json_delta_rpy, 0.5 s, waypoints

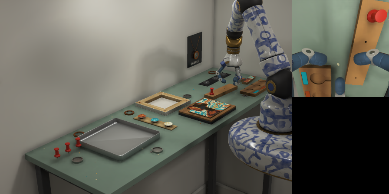R 388 -337 63, 1 2 -100, 81 -59 0, 48, tips 0 -32 132, 28 16 133, -28 15 133. Base. Camera -371 1573 804, 51 -78 -37, -84 -53 -3

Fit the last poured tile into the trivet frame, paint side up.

{"arm": {"position": {"x": 1.3, "y": -125.6, "z": -1.9}, "rotation": {"roll": -0.6, "pitch": 0.5, "yaw": 19.9}, "thumb": {"thumb_x": 0.0, "thumb_y": 0.3, "thumb_z": -0.2}, "index": {"index_x": 0.1, "index_y": 0.0, "index_z": -0.1}, "middle": {"middle_x": 0.5, "middle_y": -0.6, "middle_z": -0.2}}, "base": {"forward": 0.0, "left": -0.1, "turn_left": 0.0}}
